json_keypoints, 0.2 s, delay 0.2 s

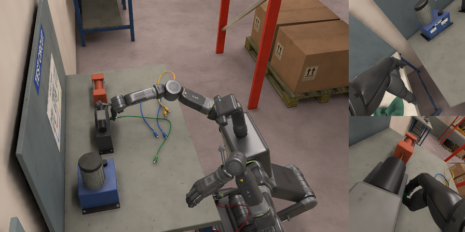R 692 -417 905, 16 -2 -99, -10 -100 0, 10, tips 14 33 123, 21 58 126, 6 57 125, -10 43 56, -22 42 51. L 386 352 1116, 0 0 -100, -100 0 0, 96, tips 15 12 123, 21 -106 124, 4 -106 125, -13 -107 122, -28 -104 102. Base. Camera 675 1102 2264, -16 -72 -67, -98 21 1
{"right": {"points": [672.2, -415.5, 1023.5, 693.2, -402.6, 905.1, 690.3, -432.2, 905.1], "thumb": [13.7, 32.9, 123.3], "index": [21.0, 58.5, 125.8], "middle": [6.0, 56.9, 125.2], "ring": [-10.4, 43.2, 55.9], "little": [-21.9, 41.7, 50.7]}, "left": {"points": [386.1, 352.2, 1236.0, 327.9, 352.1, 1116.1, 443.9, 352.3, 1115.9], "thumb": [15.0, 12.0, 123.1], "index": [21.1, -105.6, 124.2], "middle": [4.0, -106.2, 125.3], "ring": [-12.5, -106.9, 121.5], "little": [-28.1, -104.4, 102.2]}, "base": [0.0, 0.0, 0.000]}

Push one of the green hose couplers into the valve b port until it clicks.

{"right": {"points": [687.8, -407.3, 1021.6, 709.0, -399.0, 903.3, 707.2, -418.9, 903.3], "thumb": [20.3, 73.1, 102.2], "index": [18.7, 34.3, 114.2], "middle": [4.4, 36.7, 113.6], "ring": [-10.5, 43.5, 55.8], "little": [-21.3, 41.3, 51.0]}, "left": {"points": [384.8, 351.3, 1236.6, 326.8, 351.3, 1116.7, 442.8, 351.4, 1116.6]}, "base": [-0.2, -0.1, -0.001]}
